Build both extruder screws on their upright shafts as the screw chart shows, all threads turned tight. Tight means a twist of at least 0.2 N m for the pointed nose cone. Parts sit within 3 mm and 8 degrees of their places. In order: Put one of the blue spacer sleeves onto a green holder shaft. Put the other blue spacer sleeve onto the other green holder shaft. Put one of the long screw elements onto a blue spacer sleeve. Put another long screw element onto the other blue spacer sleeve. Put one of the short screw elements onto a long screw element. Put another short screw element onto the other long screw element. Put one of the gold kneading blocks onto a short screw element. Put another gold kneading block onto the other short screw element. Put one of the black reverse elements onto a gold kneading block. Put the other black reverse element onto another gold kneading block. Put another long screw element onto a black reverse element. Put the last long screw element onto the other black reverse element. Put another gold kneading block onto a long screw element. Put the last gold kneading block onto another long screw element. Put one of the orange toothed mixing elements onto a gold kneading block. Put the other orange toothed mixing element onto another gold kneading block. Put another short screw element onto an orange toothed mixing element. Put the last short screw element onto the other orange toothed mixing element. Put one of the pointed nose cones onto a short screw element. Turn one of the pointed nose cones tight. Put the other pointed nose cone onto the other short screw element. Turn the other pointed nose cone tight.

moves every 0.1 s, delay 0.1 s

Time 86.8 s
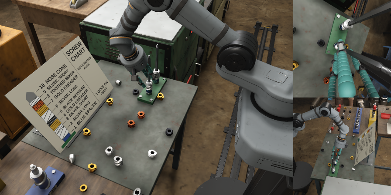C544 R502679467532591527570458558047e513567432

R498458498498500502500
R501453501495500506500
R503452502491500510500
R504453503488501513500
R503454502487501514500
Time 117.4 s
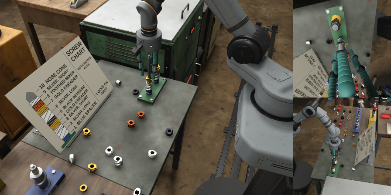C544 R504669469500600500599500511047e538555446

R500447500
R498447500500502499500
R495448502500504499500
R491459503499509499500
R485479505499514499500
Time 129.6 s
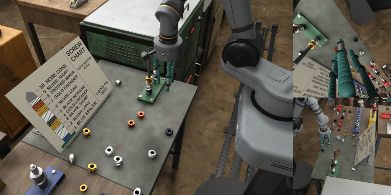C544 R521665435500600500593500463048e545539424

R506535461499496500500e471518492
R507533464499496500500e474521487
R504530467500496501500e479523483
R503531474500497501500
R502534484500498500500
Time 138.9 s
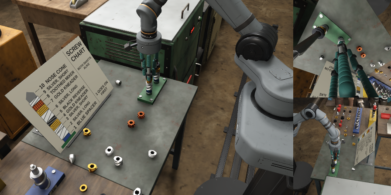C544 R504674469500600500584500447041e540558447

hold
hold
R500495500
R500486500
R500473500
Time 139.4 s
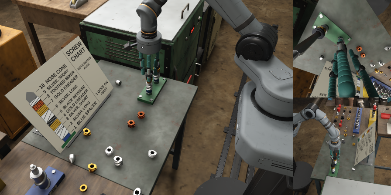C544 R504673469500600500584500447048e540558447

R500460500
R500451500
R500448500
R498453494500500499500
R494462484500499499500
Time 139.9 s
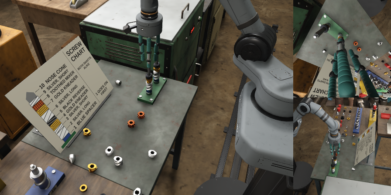C544 R504648469499600500584501447048e549546440

R490481472500498499500
R487504461500497499500
R485520455500496499500
R484524454500496499500
R485524454499496500500
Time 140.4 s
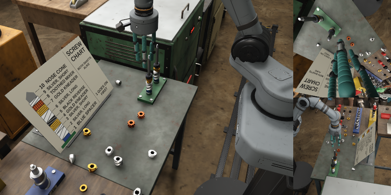C544 R499645453500600501587501450048e546544432

R485523454499496500500e482508483
R486523455500496500500
R485523455500496500500
R485524454499496501500
R485524454500496501500
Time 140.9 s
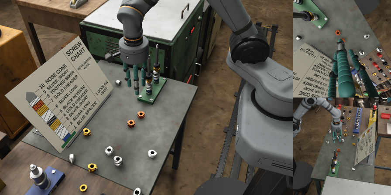C544 R489659426501600500590500457048e532549419

R485523455500497500500
R485522455499496500500
R484523455499496501500
R485523455500496501500
R485523454500496501500
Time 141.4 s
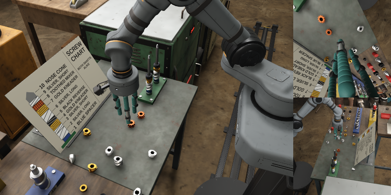C544 R482671403501600500593499463048e522555407

R485524454500496501500
R486527459500497501500
R488531466499497501500
R492530477
R495526489e490523492
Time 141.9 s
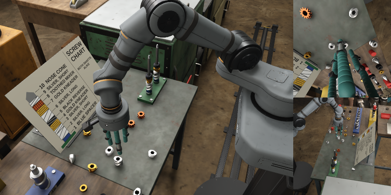C544 R474686380501600500595500469048e510566390

R498517497
R500507500
hold
R500499500500499500500
hold
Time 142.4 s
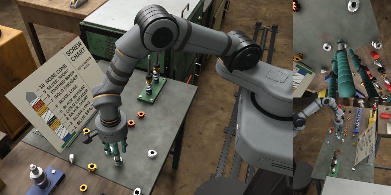C544 R473693377500600500595500470048e507573387

R500500501500500500500
R500504501
R500510500
R499514500
R499516500
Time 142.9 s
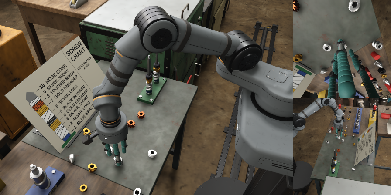C544 R473695377500600500595500470048e507574387

R500512500
hold
hold
R500500500
hold
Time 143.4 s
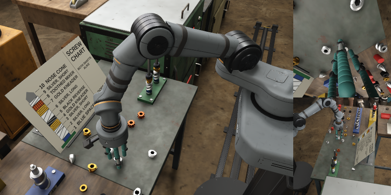C544 R473700377500600500595500470048e505578387

R500500500500500500479
hold
hold
hold
hold
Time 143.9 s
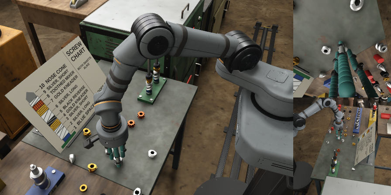C544 R473700377500600500596500470031e505578387

hold
hold
R500500500500500500495
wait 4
R500490500
R500479501
R502466507
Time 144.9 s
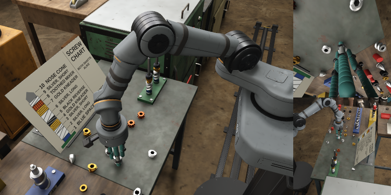C544 R473697377500600500595500470031e506577387

R505458515500498500500
R509459526500497500500
R514465536500496499500
R515469542500496499500
R515470544500496499500
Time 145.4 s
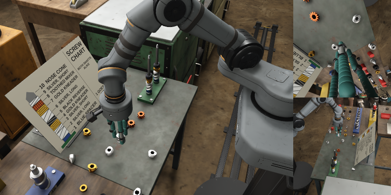C544 R478677390499600500597501475031e515561396

R516471544501496499500
R516471543501495499500
R515471543500495499500
R515471543500496499500
R515471543500496499500
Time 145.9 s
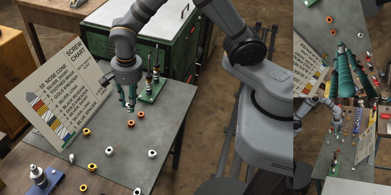C544 R487660416499600500599501484031e532548415

R516471543500496499500
R515471543500496500500
R515471544501496500500
R515472544501495499500
R515474544500495499500
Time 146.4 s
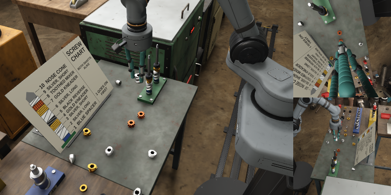C544 R496644439500600500600500492031e545542425

R515477546500495500500
R516479547500495500500e517501521
R518482548500496500500
R518487549501495500500
R517492551501495500500
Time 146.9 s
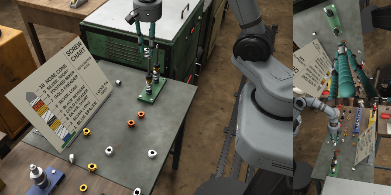C544 R505633465499600500600501501031e553542437

R517497551501495499500
R517502549500495500500
R516506543500495500500
R511511529
R504515514
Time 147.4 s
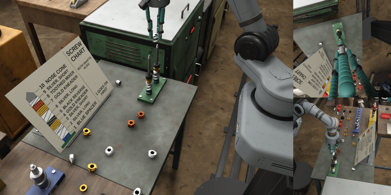C544 R513634488500600499600500510031e554547448

R500511504
R500503500
hold
hold
R500500500500499500500
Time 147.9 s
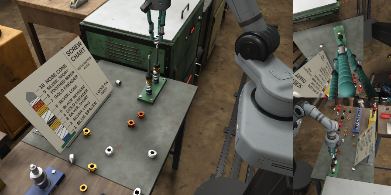C544 R514638490500600500600500510031e554549451

R499502500
R500504499
R500505499
R500505500
R500505500
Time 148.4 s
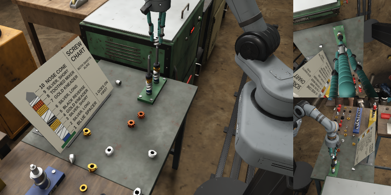C544 R513640490500600500599500511031e554549451

R500504500
R500504500
R500505500
R500505500
R500504500
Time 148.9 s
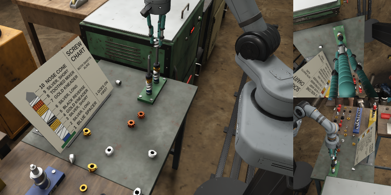C544 R513643490500600500599500511031e553550451

R501504500
R501504500
R500505500
R500505500
R500505500
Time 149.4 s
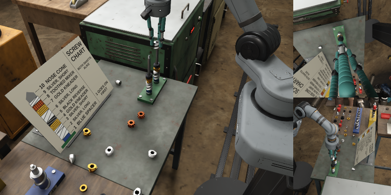C544 R514645490500600500599500511031e553550452

R500504500
R500503500
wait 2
R500499500
R500500500
R500507500
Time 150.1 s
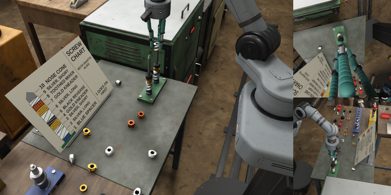C544 R514647490500600500599500511031e553551452

R500515500
R500524500
R500529500
R500529500
R500526500e498512507
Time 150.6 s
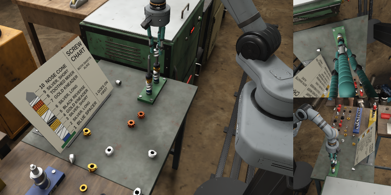C544 R514656490501600500599499511031e551554454

R500519500
R501512500
R500506500
R500502500
hold
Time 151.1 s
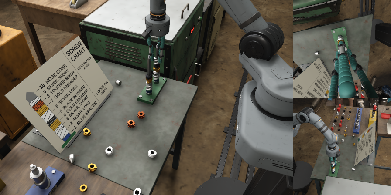C544 R513666490500600500599500511031e549559457

hold
R500499500500500500516
R500500500
hold
hold
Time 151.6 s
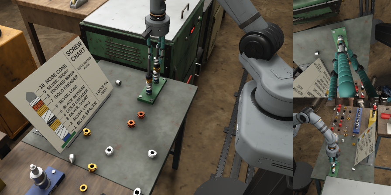C544 R514666490500600500599500511046e549559457

hold
hold
R500494500
R500484500
R500471500
R500458500
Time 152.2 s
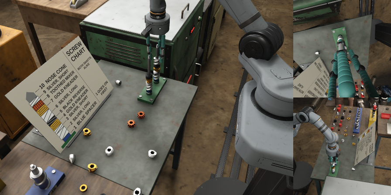C544 R514663490500600500599500511047e550557456

R499451497
R499449492500501500500
R497459479500502500500
R494478461500503499500
R492493448499504499500
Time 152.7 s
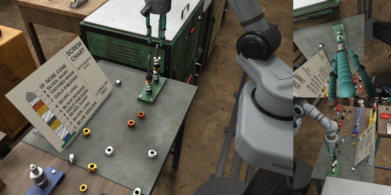C544 R513637483499600501600501508047e556545445

R491499444499504499500
R492502445500505499500
R493505445500505499500
R493508446499504500500
R492511447499504500500e497498480
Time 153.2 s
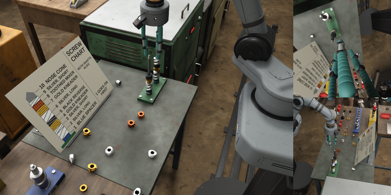C544 R508638454500600501600500500047e556538429

R493514447499504499500
R493516448499504500500
R492518449499504500500
R493520449499504500500
R493522450500504500500
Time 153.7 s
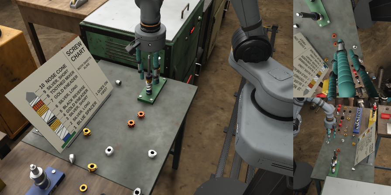C544 R504647425500600501600500493047e550539418

R493522451500504500500
R493523451499504500500
R493523450499504501500
R493523451500504501500
R493523451500504500500
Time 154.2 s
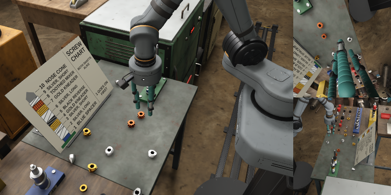C544 R500658401500600501599500486047e540542407

R492523451499504500500
R492523451499504501500
R492522451499504501500e483518467
R493522450500504501500
R493523451500504501500
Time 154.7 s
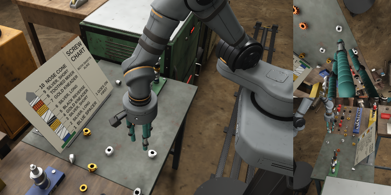C544 R496671374500600501598500478047e527550388

R492524450499504500500
R493526454499503500500
R494530461499503501500
R496531473
R497527487499501501500
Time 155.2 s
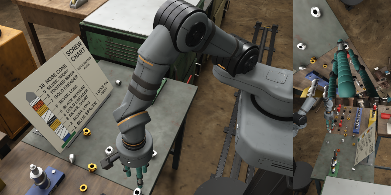C544 R493687347501600501596500471047e517565364

R498517496
R499507500
hold
hold
hold
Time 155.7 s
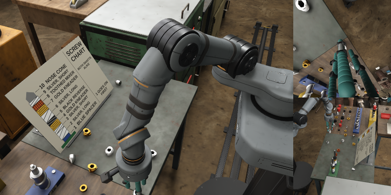C544 R492693345500600500596500470047e516569363

R500507500
R499513499
R499516499
R499514499
R500508500
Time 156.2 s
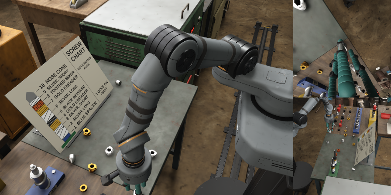C544 R492699345500600500596500471047e514574361

R500502500
hold
hold
R500500500500500500479
hold
hold
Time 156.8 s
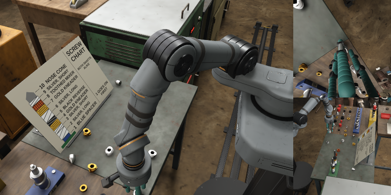C544 R492700345500600500596500471046e514574361

hold
hold
hold
hold
hold
R500490500
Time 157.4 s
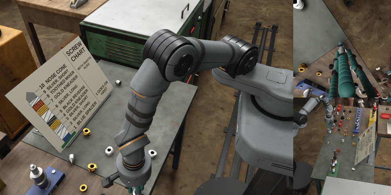C544 R492700345500600500596500471031e514574361

R500479501
R501466508
R502460518
R503464532
R505472544
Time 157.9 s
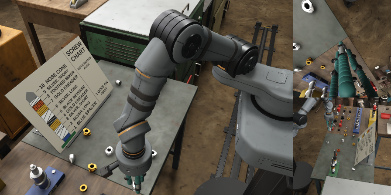C544 R492685350499600500596501471031e519560370

R505477549
R505478550
R505478550
R505479550
R505479550
